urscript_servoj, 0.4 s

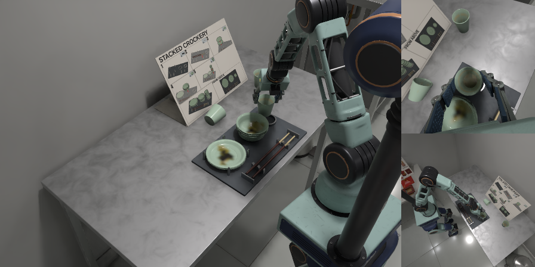R joints 12 30 -16 118 14 8 1, 508 -259 122, 34 -27 -90, -63 -78 0, 68. Torso joints 378. Base. Camera -212 692 1041, 55 -47 -69, -66 -75 -2
servoj([0.2041, 0.5302, -0.2853, 2.0600, 0.2512, 0.1329, 0.0197])
rq_move(129)
set_torso([0.378])
set_base([0.000, 0.000, 0.0000])

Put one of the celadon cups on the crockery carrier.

servoj([0.1748, 0.5243, -0.3245, 2.1088, 0.2584, 0.1006, 0.0488])
rq_move(147)
